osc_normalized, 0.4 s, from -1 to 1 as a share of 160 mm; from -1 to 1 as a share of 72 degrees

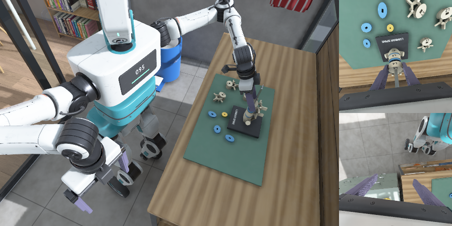R 347 -371 280, 0 0 -100, 0 100 0, 128. L 537 292 147, 42 12 -90, -27 96 0, 49. Base. Camera 600 -444 889, -35 50 -79, 80 60 2

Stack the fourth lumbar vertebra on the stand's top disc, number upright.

[0.000, 0.000, 0.000, 0.000, 0.000, 0.000, -1.00, -0.001, -0.002, -0.048, 0.000, 0.000, 0.000, -0.09, 0.000, 0.000, 0.000]
